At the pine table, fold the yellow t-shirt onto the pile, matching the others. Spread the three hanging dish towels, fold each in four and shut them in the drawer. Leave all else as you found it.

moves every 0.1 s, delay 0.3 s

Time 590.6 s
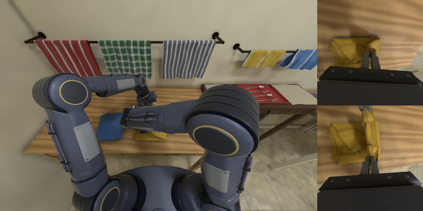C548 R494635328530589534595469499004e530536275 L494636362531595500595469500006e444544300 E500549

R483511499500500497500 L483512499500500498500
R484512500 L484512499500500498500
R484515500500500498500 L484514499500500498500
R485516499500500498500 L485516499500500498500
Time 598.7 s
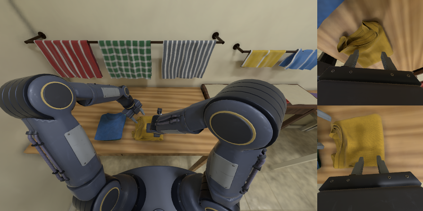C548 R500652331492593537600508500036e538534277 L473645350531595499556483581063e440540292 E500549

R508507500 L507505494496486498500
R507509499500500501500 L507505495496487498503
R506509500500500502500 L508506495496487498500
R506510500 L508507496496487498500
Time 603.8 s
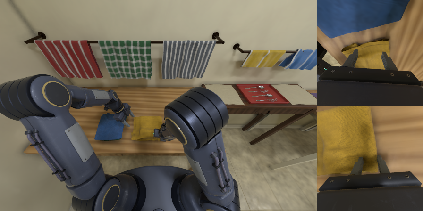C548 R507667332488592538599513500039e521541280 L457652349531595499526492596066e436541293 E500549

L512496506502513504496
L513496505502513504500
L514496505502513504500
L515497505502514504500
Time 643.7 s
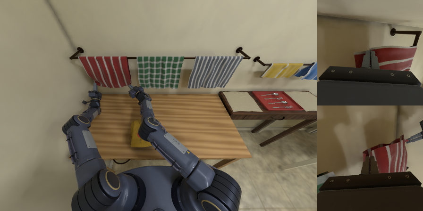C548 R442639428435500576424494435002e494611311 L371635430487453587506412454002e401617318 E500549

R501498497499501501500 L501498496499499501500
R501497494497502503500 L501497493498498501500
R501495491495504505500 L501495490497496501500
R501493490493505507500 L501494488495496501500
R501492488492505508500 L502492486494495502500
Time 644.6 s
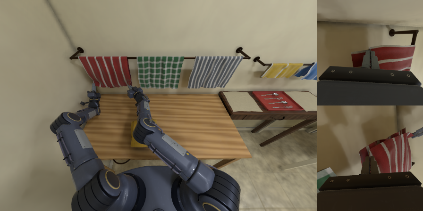C548 R442636424441502581421479442002e490605306 L371633425482460590512408462002e397606314 E500549

R502487483491506508500 L502488482494494501500
R502486482491506508500 L502487481494495501500
R502485482492505508500 L502486480494496501500
R502485480492503508500 L501485479495496500500
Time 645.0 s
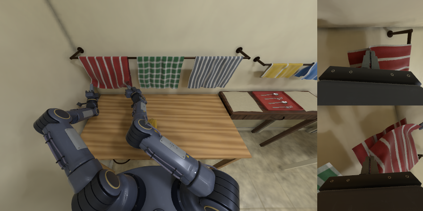C548 R443632418448506585420463454002e486596298 L372629418475468591517406472002e395593309 E500549

R502483478492503507500 L502484478495496500500
R502481476492503507500 L502481476495497500500
R502480475492503507500 L502479475495497499500
R503479474492503507500 L502479475495497499500
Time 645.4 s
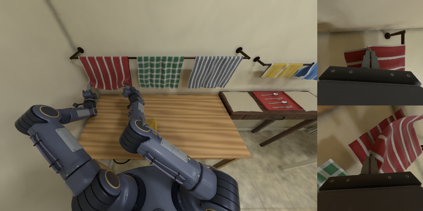C548 R443627412452510587422450463002e485586291 L372624411470474592518404479002e395581304 E500549

R503478474492502507500 L503478475495496499500
R503477474492502507500 L503478474495496500500
R503477475492503507500 L503478475495497500500
R503477475492503507500 L502477476495497500500
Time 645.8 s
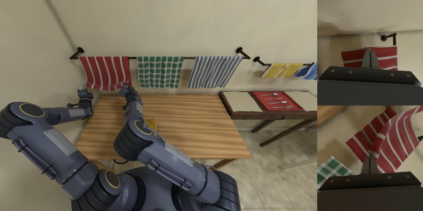C548 R444620402455516588426439472002e487574283 L372617401466481592518402487002e397568295 E500549

R503478476492503507500 L502477476495497499500
R503477477493502506500 L504478477495498499500
R503477478494501505500 L504478479496498498500
R504477479494500505500 L503478479496499498500
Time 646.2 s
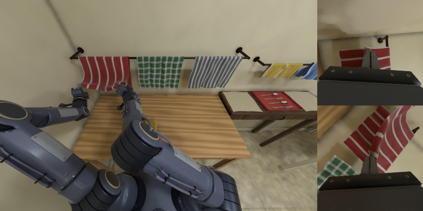C548 R444610390456522587432428484002e492562274 L373607390461489591518402496002e402556286 E500549

R504477480494500505500 L504477479496499498500
R504476479494501505500 L503477478496499498500
R503478480494501505500 L504478480496499498500
R503486487 L502485487
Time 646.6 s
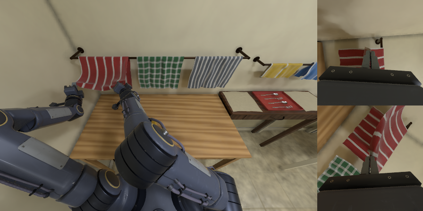C548 R445601382455526585438422491002e498552267 L374599381459496591515401502002e408546275 E500549

R502495495498500501500
hold
hold
hold
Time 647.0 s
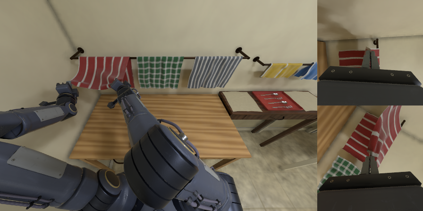C548 R446594376454530584442419497002e505546262 L375591375458501591513401507002e415540265 E500549

hold
hold
R502489491498500502500 L503490491498500499500
R504480483495501504500 L504480484497499499500
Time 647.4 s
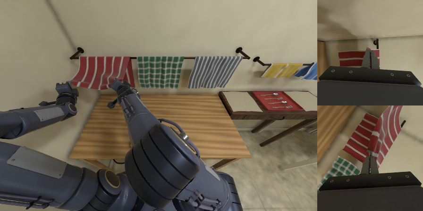C548 R446594376454530584442419497002e506545262 L375592375458501591513401507002e415540265 E500549

R506474478494501505500 L505474478496499498500
R505475479494501505500 L505476479496499498500
R504475481494500505500 L504476480496499498500
R504475481494500505500 L504476481496499498500
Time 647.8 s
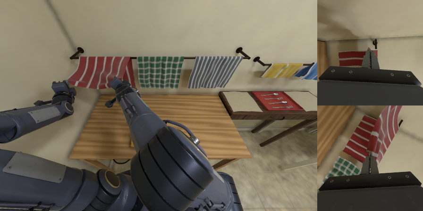C548 R447589372454532583444417501002e509543259 L376587371457503590512401509002e419537260 E500549

R505475481494500504500 L504475481496500498500
R505475481495500504500 L505475481496501498500
R504475481495500504500 L505475481496502497500
R504475481495500504500e513496486 L505475481497502497500
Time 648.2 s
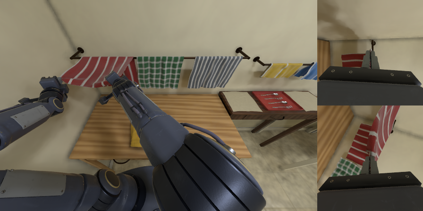C548 R448579364452536580450414509002e517538254 L377577364456510589508402515002e428533249 E500549

R505474482495500503500 L504474481497502497500
R505475482495500503500 L504475482497501498500
R505474482495500503500 L504474482496501497500
R505474482495499504500 L505475482496502497500
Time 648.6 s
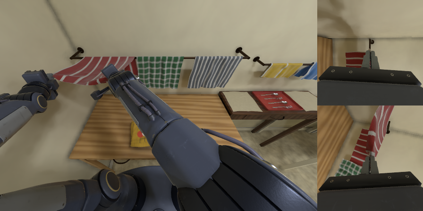C548 R449569357449539577455412515002e523535249 L378567356459516590505402520002e435533238 E500549

R505474483495499503500 L505475482497502497500
R505473483495500503500 L505475483497502497500
R506474483495500503500 L506474483496502498500
R506474482495500504500 L506474483496502498500
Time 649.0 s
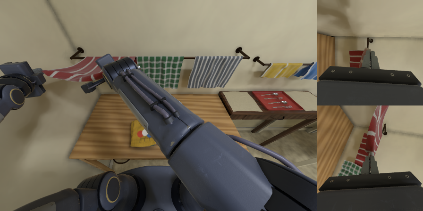C548 R451560351447542574458412520002e529533245 L379558350461521590502403524002e432537225 E500549

R506475484496500503500 L506474484497502498500
R506474484496499503500e508499495 L506474484497503497500
R506475484496499503500 L506475484497504497500
R506474483496499503500 L506474483497505497500e488508493
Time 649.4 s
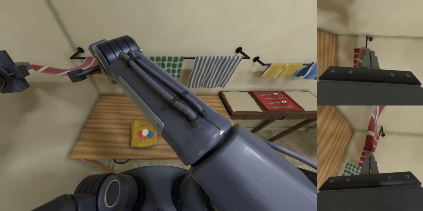C548 R453548343445545570463411527002e535532243 L381547342465528590499404529002e428542218 E500549

R506474484497500502500 L507474484498505498500e489507495
R507474484497500502500 L507475484498505498500
R507475484497500502500 L507475485498505498500
R507474485497500502500 L507474485497505498500
